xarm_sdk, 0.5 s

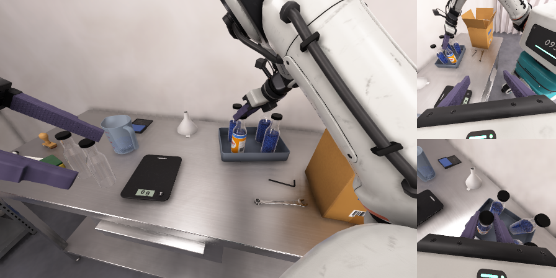R 552 -474 195, 65 -3 -76, -5 -100 0, 40. L 407 6 332, -30 -72 -62, -94 35 5, 100. Camera 143 -49 490, 68 -45 -58, -55 -83 0
right.set_servo_cartesian([551.9, -473.7, 195.2, -179.8, -40.7, -2.8])
right.set_gripper_position(263)
left.set_servo_cartesian([407.3, 6.2, 332.2, 175.5, -51.3, -107.0])
left.set_gripper_position(664)

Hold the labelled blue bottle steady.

right.set_servo_cartesian([559.0, -428.1, 271.8, -180.2, -41.0, 5.8])
right.set_gripper_position(201)
left.set_servo_cartesian([470.1, -93.2, 280.0, 177.5, -49.4, -91.3])
